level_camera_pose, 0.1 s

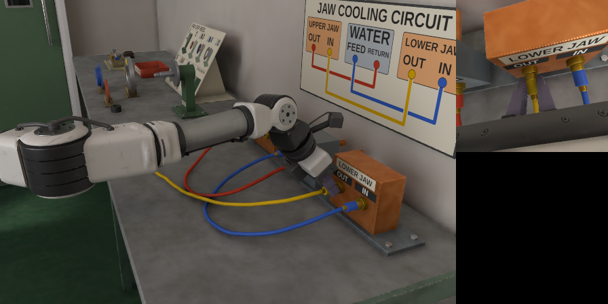R 206 405 759, 56 79 23, 38 0 -93, 16. Base. Camera 1334, 0 39 92, 100 1 0
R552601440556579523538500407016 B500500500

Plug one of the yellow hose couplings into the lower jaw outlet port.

R551601440556579523538500407027
